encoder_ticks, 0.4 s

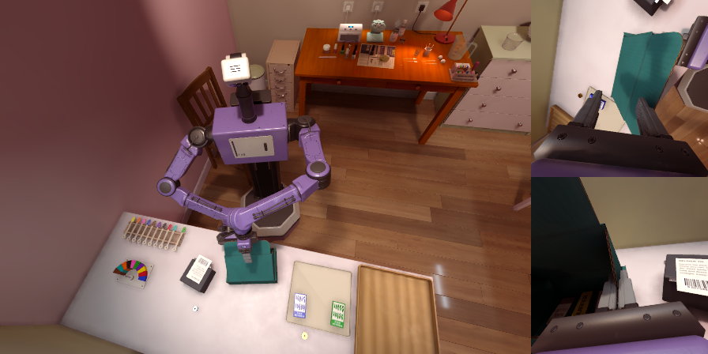R joints 52 46 85 108 -61 81 87, 575 -151 887, 99 2 -13, 2 -100 0, 6. L joints 101 10 84 78 53 98 -49, 585 -29 1046, 34 1 -94, -94 -3 -34, 60. Torso joints 776. Base. Camera 830 133 2028, -52 -7 -85, 2 100 -10
2639,2569,3010,3272,1355,2964,3040,6,3196,2161,3008,2930,2647,3160,1486,60,776,0,0,2048

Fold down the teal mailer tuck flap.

2638,2570,3010,3270,1354,2964,3043,6,3196,2150,3006,2916,2649,3161,1479,60,776,0,0,2048
